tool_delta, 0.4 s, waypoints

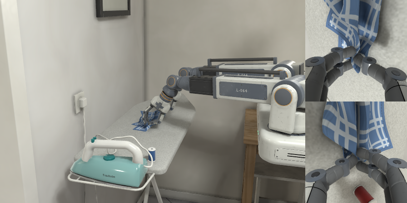R 51 537 1723, -50 85 19, -79 -53 30, 0, tips 0 -6 144, 12 8 146, -12 7 144. L -20 536 1504, -51 84 18, 79 54 -29, 0, tips 0 5 143, 12 -8 146, -12 -9 146. Camera 1451, 0 28 96, 100 0 0

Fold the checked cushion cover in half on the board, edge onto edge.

R508477471511500500500t500510494i500491496m500494498 L492523472489501500500t500491496i500509497m500510496
